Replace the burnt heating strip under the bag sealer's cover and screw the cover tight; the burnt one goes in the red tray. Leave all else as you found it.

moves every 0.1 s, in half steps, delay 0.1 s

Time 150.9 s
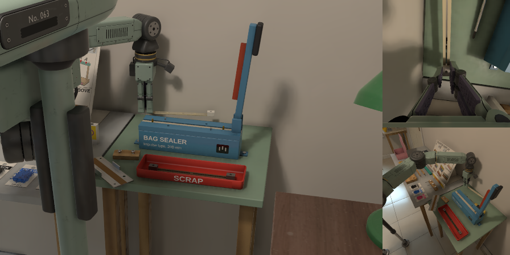C525 R467648607500600500495500400014e410583536

R515466420498510500500
R517474406498512498500
R519476401498512498500
R519480407498512500500
R517484418498510500500
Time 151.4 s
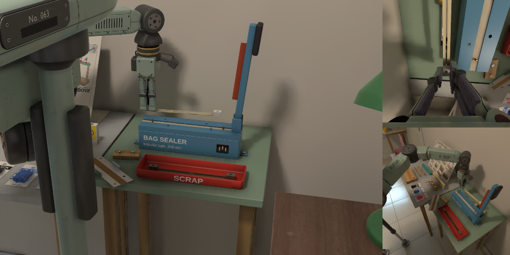C525 R472640584500600501485501401014e398575530

R512490440496506500500
R507492460496504500500
R503496482498502500500
R502500496
hold
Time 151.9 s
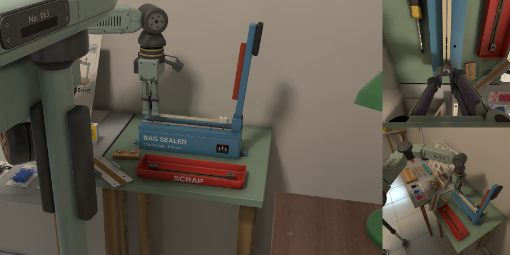C525 R474638573500600500481500402014e396573528

R500500500
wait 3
R500502500
R500506500
R500510500
R500514500
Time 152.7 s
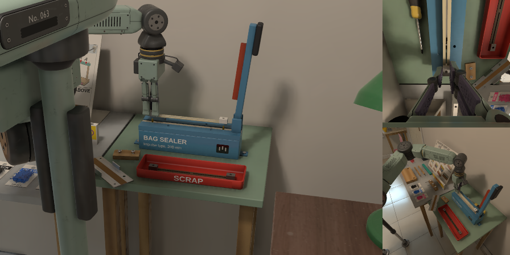C525 R474638573500600500481500402014e395573528

R500518500498498498500
R500520498
R500516500500500500500
R500510500
hold
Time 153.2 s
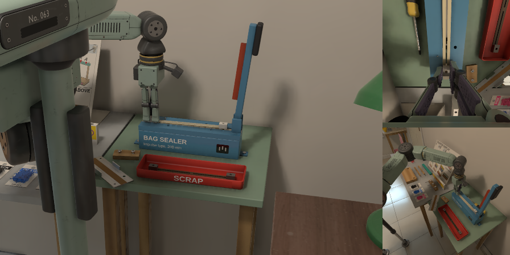C525 R474643573500600499481499402014e395575529

R500502500
hold
hold
R500502500500500500513
hold
hold
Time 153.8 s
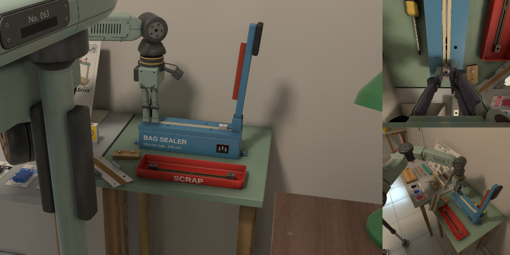C525 R474643573500600500481500402021e395576529

hold
hold
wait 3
R500490500
R498482500
R492474496500504500500
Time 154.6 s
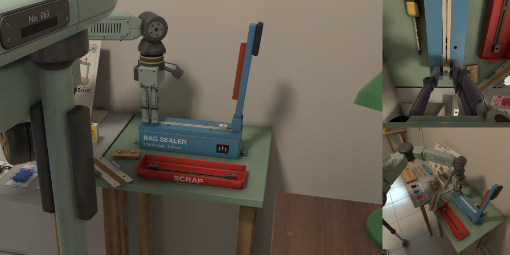C525 R474641573500600500481500402027e395575529

R482474487500508500523
R467484475500516500500
R451500466500524500540
R435516456500530500540
R430528446500534500500
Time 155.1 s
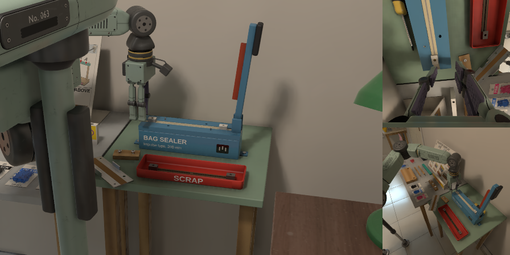C525 R464639565500600500464500407049e384573522

R434534434498538500500
R446536426498538500500
R461536421500536502500
R471536413500538502500
R481530417498534500500
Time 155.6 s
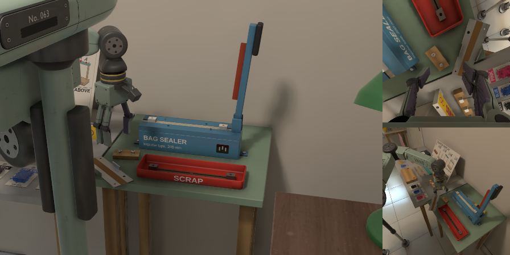C525 R450649544500600501434501425072e367578510

R486526430498528500500
R490520446498520500500
R495512468498512502500
R499506484498506502500
R498502496500502500500
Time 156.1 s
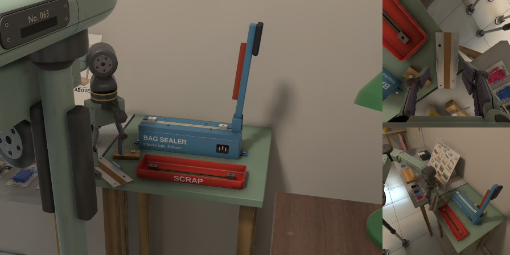C525 R448653532500600500422500437072e363580505

hold
hold
hold
hold
hold
R500508500
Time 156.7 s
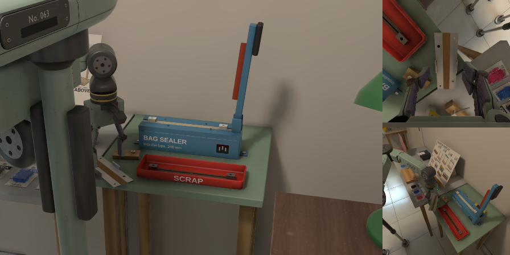C525 R448653532500600500422500437072e363580505

R500518500
R500528500
R500532500
R500526500
R502516500
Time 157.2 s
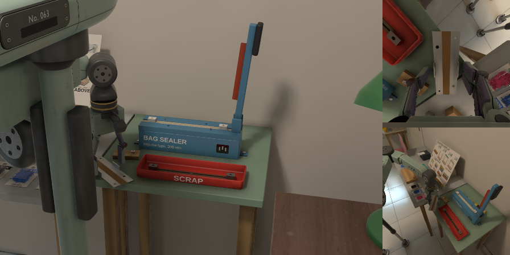C525 R448660532500600500422500437073e363583506

hold
R500502500
R500500500500500500460
R500500500500498500460
R500500500500500500460
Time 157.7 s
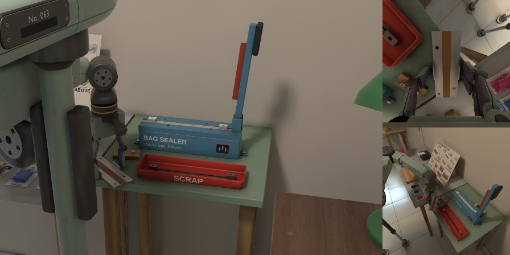C525 R448661532500600500422500437065e363584506

R500500500500500500460
R500500500500500500460
R500500500500500500490
R500500500500500500490
R500500500500500500490
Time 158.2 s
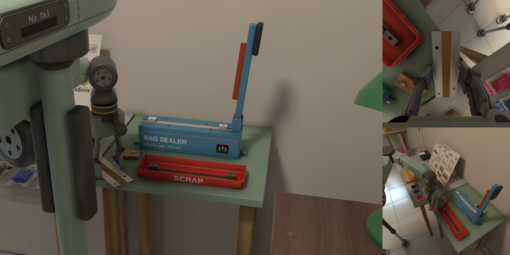C525 R448661532500600500422500437055e363584506

hold
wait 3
R500490500
R500478500
R500464500
R502452502
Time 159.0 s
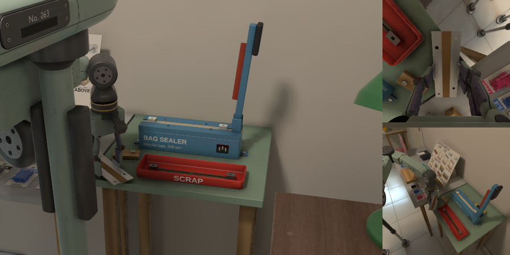C525 R448658532500600500422500437055e363581505

R512444510500494500500
R525446519500488500500
R545456529498484500500
R561466542500478500500
R574474552500472500500
